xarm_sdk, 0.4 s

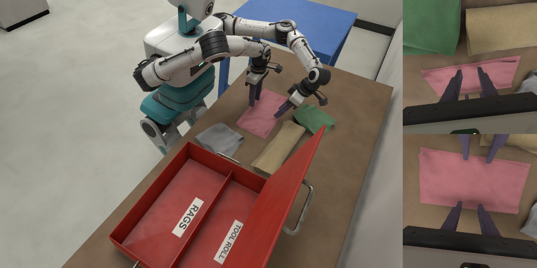R 353 104 39, 7 0 -100, 1 -100 0, 42. L 481 106 39, -38 -1 -92, 2 -100 1, 42. Base. Camera 704 -803 904, -38 53 -76, 81 59 1
right.set_servo_cartesian([353.4, 104.2, 38.5, 179.8, -3.9, 0.8])
right.set_gripper_position(281)
left.set_servo_cartesian([480.6, 106.2, 39.2, 179.6, 22.5, 1.2])
left.set_gripper_position(277)
base.move(0.0, 0.0, 0.0)

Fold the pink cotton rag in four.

right.set_servo_cartesian([353.7, 104.2, 35.0, 179.8, -3.8, 0.9])
left.set_servo_cartesian([480.8, 106.5, 35.3, 179.6, 22.4, 1.4])
base.move(-0.1, 0.0, 0.0)
